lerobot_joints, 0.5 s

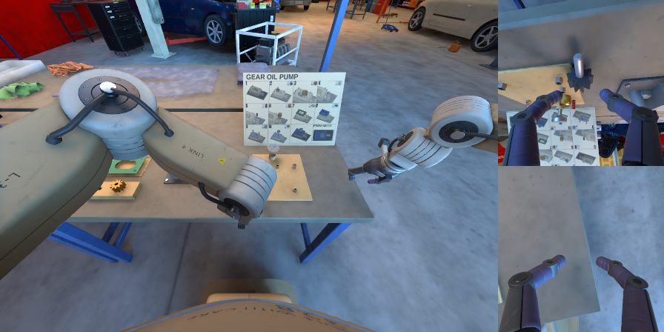R joints 102 56 -107 106 -70 -17 -117, 455 -392 56, 34 -9 -94, -25 -97 0, 44, tips 0 -31 146, 0 30 147. L joints 101 -16 -113 102 -79 -34 116, 415 0 56, 64 -6 -77, 10 99 0, 53, tips 0 35 146, 0 -35 147. Torso joints 430. Base. Head 0 48. Camera 107 -2 517, 67 0 -75, 0 -100 0
{"right_j1.pos": 101.6, "right_j2.pos": 55.8, "right_j3.pos": -107.1, "right_j4.pos": 106.3, "right_j5.pos": -70.2, "right_j6.pos": -16.5, "right_j7.pos": -116.9, "right_grip.pos": 35, "right_thumb_x.pos": 0.0, "right_thumb_y.pos": -30.5, "right_thumb_z.pos": 146.0, "right_index_x.pos": 0.0, "right_index_y.pos": 29.7, "right_index_z.pos": 146.8, "left_j1.pos": 101.1, "left_j2.pos": -16.2, "left_j3.pos": -113.1, "left_j4.pos": 101.7, "left_j5.pos": -79.5, "left_j6.pos": -33.8, "left_j7.pos": 115.6, "left_grip.pos": 42, "left_thumb_x.pos": 0.0, "left_thumb_y.pos": 35.2, "left_thumb_z.pos": 145.6, "left_index_x.pos": 0.0, "left_index_y.pos": -34.8, "left_index_z.pos": 147.0, "t1.pos": 429.8, "forward.pos": 0.0, "left.pos": 0.0, "turn_left.pos": 0.0, "pan.pos": 0.1, "tilt.pos": 48.0}

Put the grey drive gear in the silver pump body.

{"right_j1.pos": 101.3, "right_j2.pos": 55.8, "right_j3.pos": -107.2, "right_j4.pos": 106.2, "right_j5.pos": -69.9, "right_j6.pos": -16.7, "right_j7.pos": -117.0, "right_grip.pos": 35, "right_thumb_x.pos": 0.0, "right_thumb_y.pos": -30.9, "right_thumb_z.pos": 145.3, "right_index_x.pos": 0.0, "right_index_y.pos": 30.1, "right_index_z.pos": 146.8, "left_j1.pos": 96.3, "left_j2.pos": -17.1, "left_j3.pos": -115.7, "left_j4.pos": 98.0, "left_j5.pos": -78.1, "left_j6.pos": -37.4, "left_j7.pos": 114.1, "left_grip.pos": 42, "left_thumb_x.pos": 0.0, "left_thumb_y.pos": 35.2, "left_thumb_z.pos": 145.6, "left_index_x.pos": 0.0, "left_index_y.pos": -35.1, "left_index_z.pos": 147.0, "t1.pos": 431.7, "forward.pos": -0.1, "left.pos": -0.2, "turn_left.pos": 0.0, "pan.pos": 0.2, "tilt.pos": 48.0}
